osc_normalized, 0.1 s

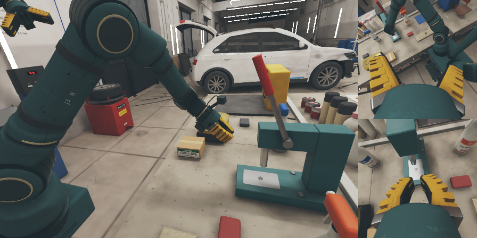R 433 -599 1105, 0 -73 -68, -100 0 0, 15. L 354 43 1516, -28 -72 -63, -80 54 -26, 87. Camera -116 -640 1405, 86 34 -39, 32 -94 -10

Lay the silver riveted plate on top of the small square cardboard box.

[0.013, -0.031, -0.158, -0.022, -0.002, -0.001, 1.00, 0.000, 0.000, 0.000, 0.000, 0.000, 0.000, -1.00]
